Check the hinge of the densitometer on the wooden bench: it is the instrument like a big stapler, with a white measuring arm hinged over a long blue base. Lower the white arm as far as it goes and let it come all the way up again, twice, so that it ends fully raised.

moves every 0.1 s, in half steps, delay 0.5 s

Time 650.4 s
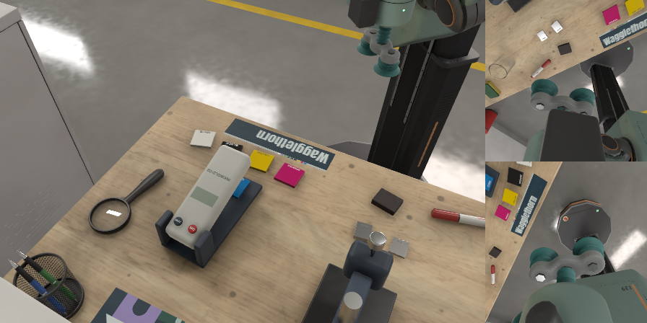C548 R507580464500600500474500597040e549531528 L542584371500600499474501597040e580522438

hold
L486504504500494500500
L465512512500486500500
L440524520500480500500
L419536527500476500500
L412548530500472500500
L412556530500472500500
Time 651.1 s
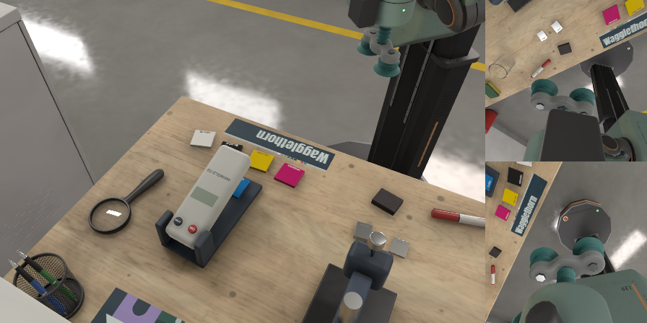C548 R507580464500600500474500597040e549531528 L542584371500600499474501597040e580522438

L418560529500474500500
L421566527500474502500
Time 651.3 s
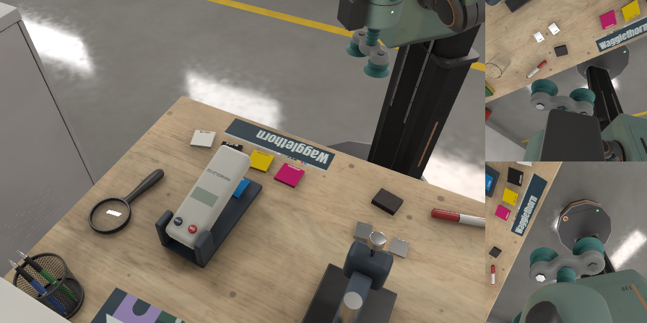C548 R507580464500600500474500597040e549531528 L535586373500600499466501594040e578523438

L425572526500472502500
L429576523500472502500
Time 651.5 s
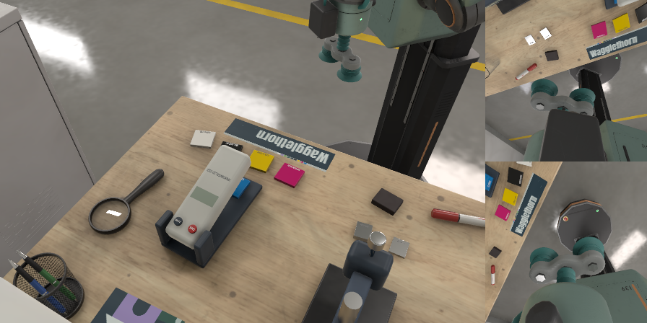C548 R507580464500600500474500597040e549531528 L526591377500600499457501590040e574525437

L433582523500474500500
L436586520498474500500
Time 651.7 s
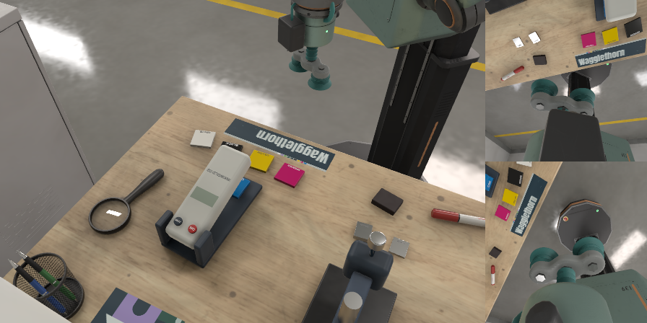C548 R507580464500600500474500597040e549531528 L517598380501600500449501586040e569527436

L446590519498474502500
L454594515500472502500
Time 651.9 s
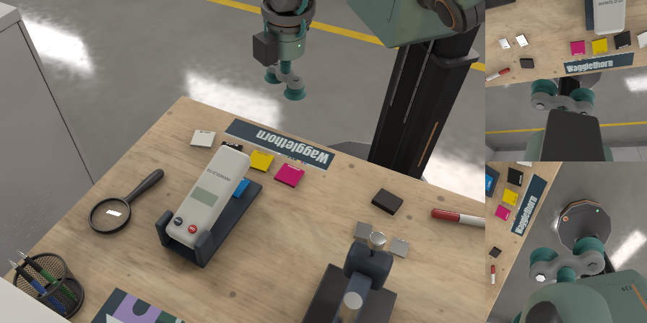C548 R507580464500600500474500597040e549531528 L511603382500600500442500582040e566529435

L467586511500474502500
L479568507500478502500
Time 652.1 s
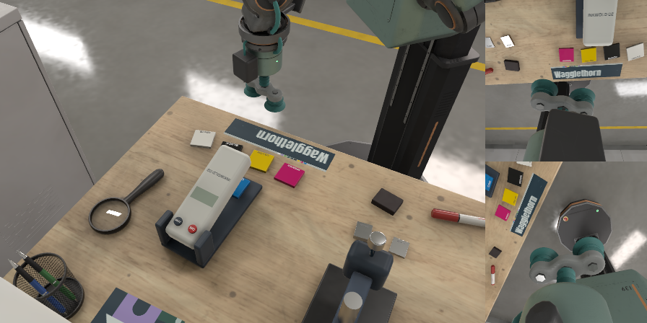C548 R507580464500600500474500597040e549531528 L504611384501600500434500575040e561532434

L490542504498486500500
hold
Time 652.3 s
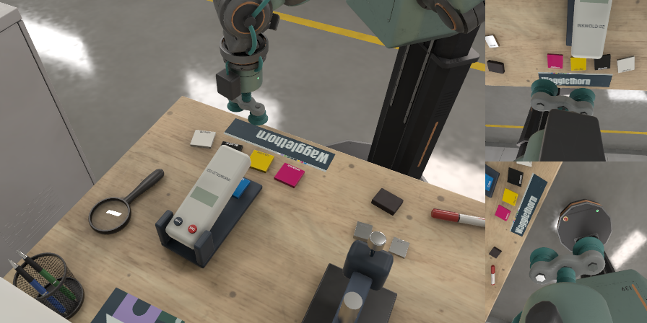C548 R507580464500600500474500597040e549531528 L496623387501600500426501567040e553539432

L500502502
L500500502500500502500
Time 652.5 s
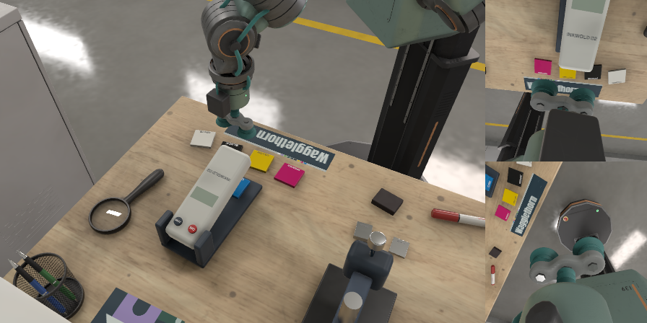C548 R507580464500600500474500597040e549531528 L493630388501600500421500561040e550541431

hold
R500500500
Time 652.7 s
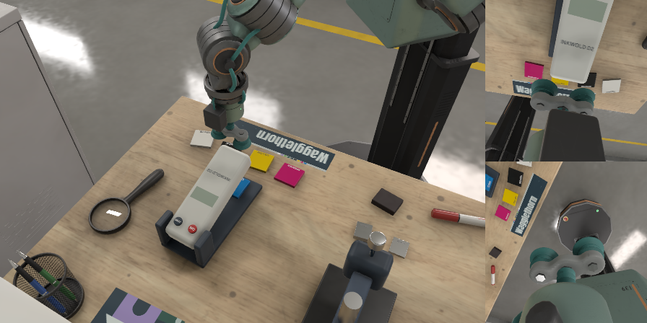C548 R507580464500600500474500597040e549531528 L491637389500600500417500555040e547545429

L498510500
L494528501e482520501
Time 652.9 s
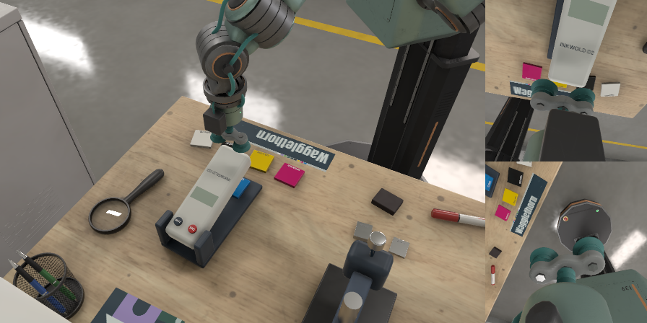C548 R507580464500600500474500597040e549531528 L490638389501600500416501554040e546546429

L490544502
L490552502
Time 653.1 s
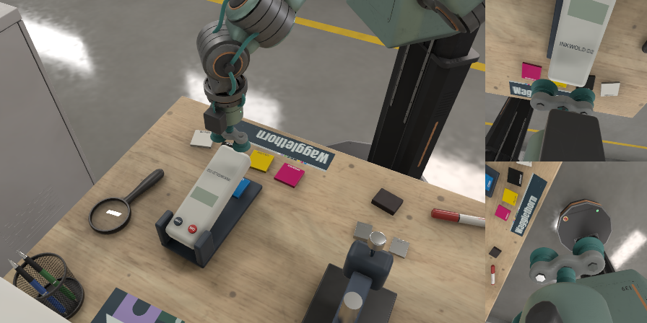C548 R507580464500600500474500597040e549531528 L490638389500600500416500554040e546546429

L494554503
L501552506
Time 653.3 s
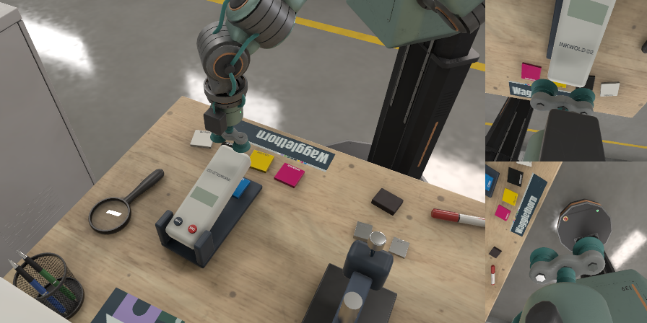C548 R507580464500600500474500597040e549531528 L490639389500600500416500554040e546546429

L505548507
L506544509
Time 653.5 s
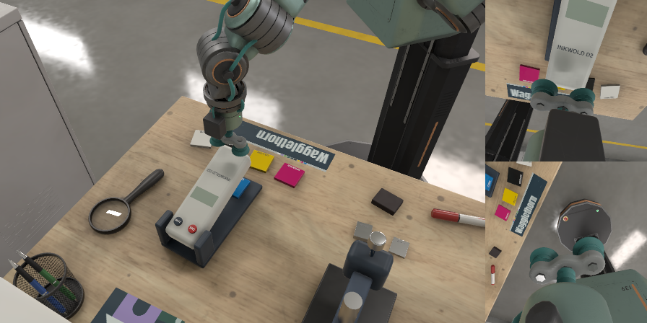C548 R507580465500600500474500597040e549531528 L489643389500600500416500554040e543549429

L505542507
L503536506
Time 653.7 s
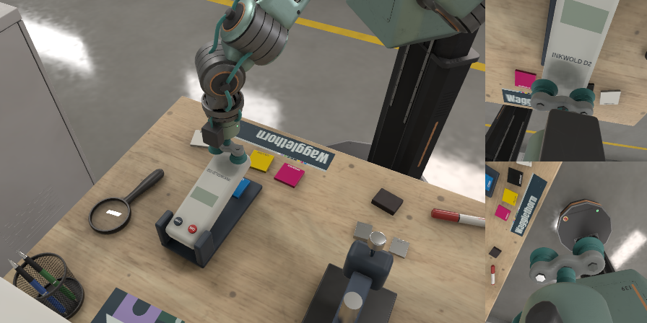C548 R507580464500600500474500597040e549531528 L488649389500600500416500554040e541552429

L503530504
L500524502
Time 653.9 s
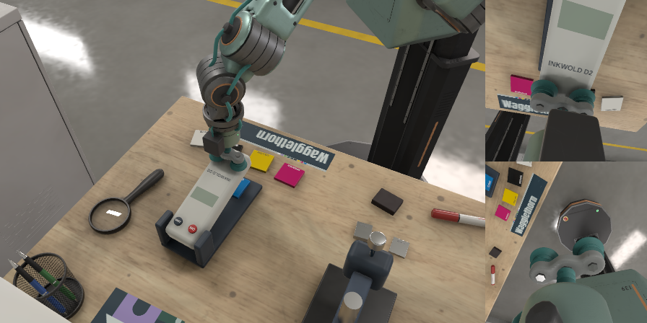C548 R507580464500600500474500597040e549531528 L489654390500600500416500554040e539554429

L500516500
hold
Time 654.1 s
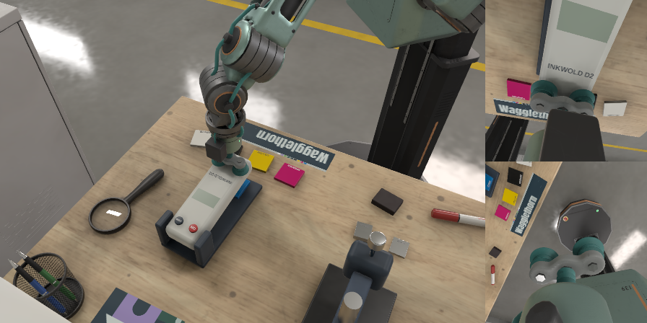C548 R507580464500600500474500597040e549531528 L489658391500600500416500554040e538556428

L500506500
hold
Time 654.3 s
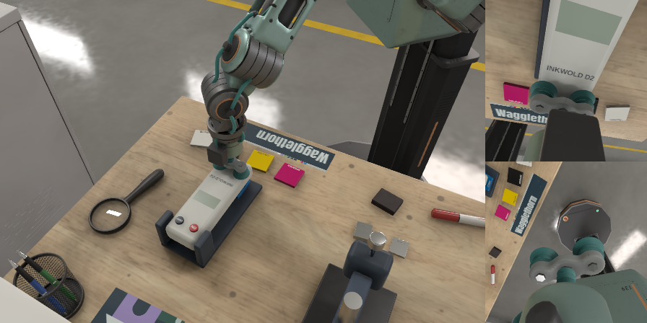C548 R507580464500600500474500597040e549531528 L490661391500600500416500555040e537557428

hold
L500496498
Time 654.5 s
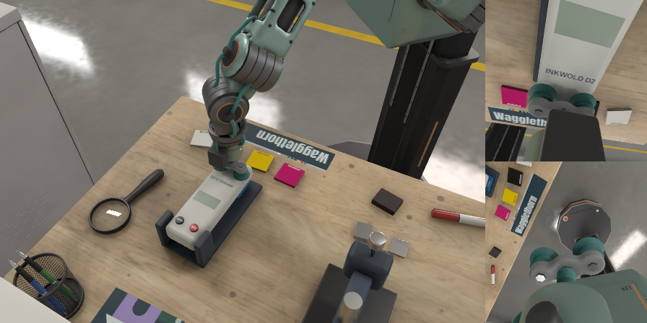C548 R507580464500600500474500597040e549531528 L490663391500600500416500555040e536559428

L500480498
L497462494
L495450493
L494446491
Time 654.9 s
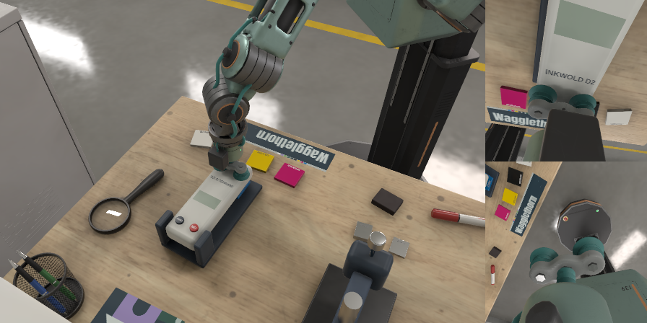C548 R507580465500600500474500597040e549531528 L490663391500600500416500555040e536559428

L495446493
L497458494
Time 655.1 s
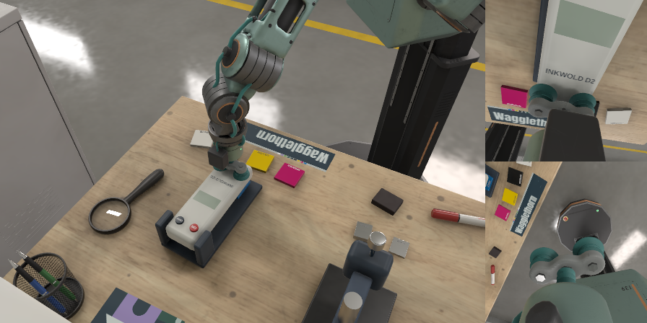C548 R507580465500600500474500597040e549531528 L490662391500600500416500555040e536558428

L497472496
hold
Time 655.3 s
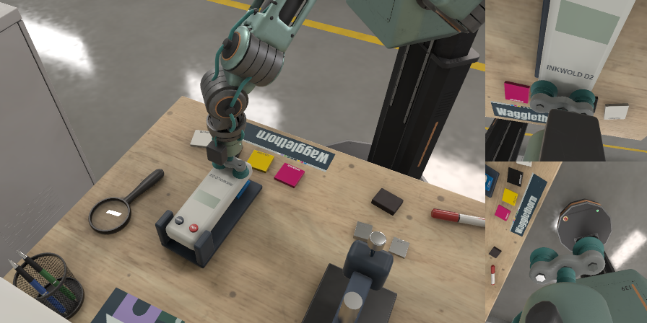C548 R507580464500600500474500597040e549531528 L489657390500600500416500555040e538555428

L500504500
L503524504
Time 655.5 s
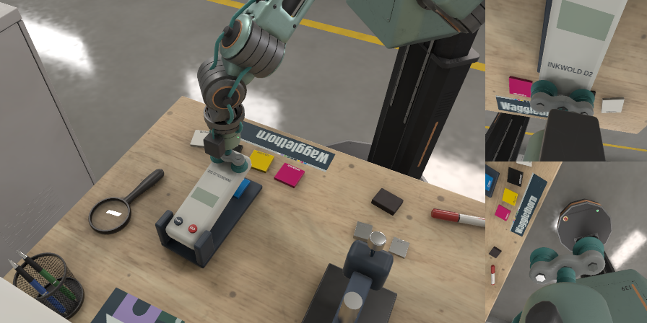C548 R507580464500600500474500597040e549531528 L489652390500600500416500554040e539554428

L503540508
L505548507
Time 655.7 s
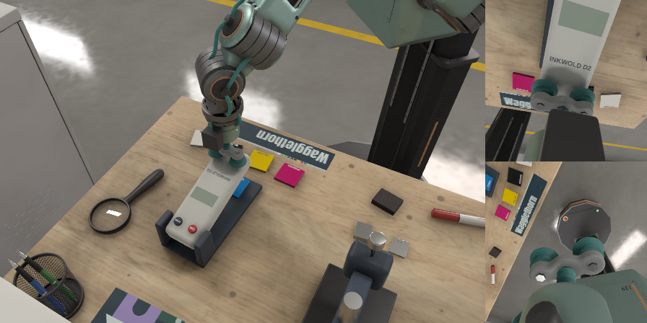C548 R507580464500600500474500597040e549531528 L488648389500600500416500554040e541552428

L505546507
L505542507
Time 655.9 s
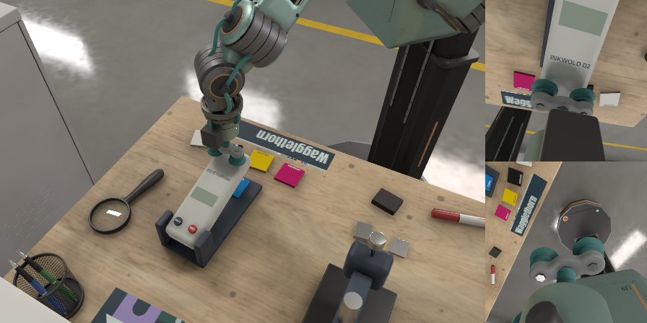C548 R507580464500600500474500597040e549531528 L488648389500600500416500554040e541551428

L503534506
L503528504e486518504
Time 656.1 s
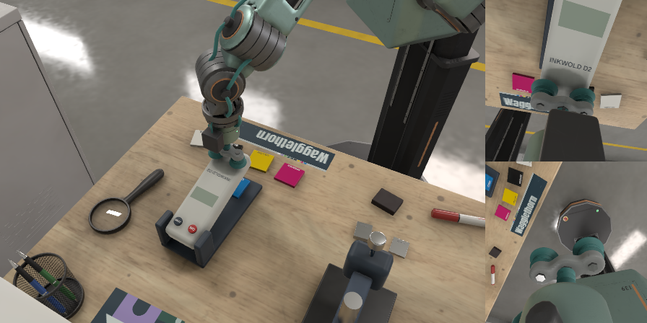C548 R507580464500600500474500597040e549531528 L489652390500600500416500554040e540553428

L502526502
L500518500
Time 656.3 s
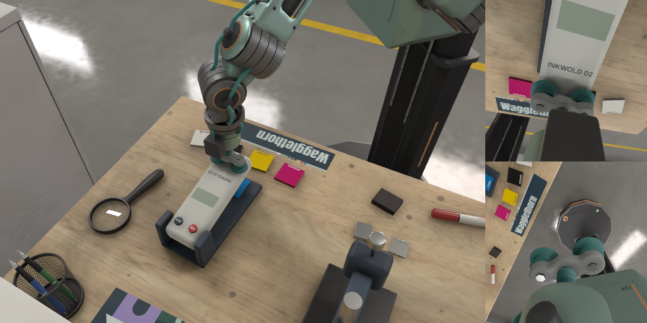C548 R507580464500600500474500597040e549531528 L489655390500600500416500555040e539554428

L500510500
hold
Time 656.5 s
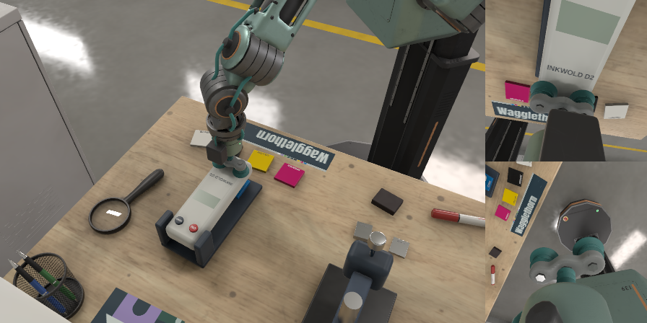C548 R507580464500600500474500597040e549531528 L489660391500600500416500554040e537557428

hold
L500504500
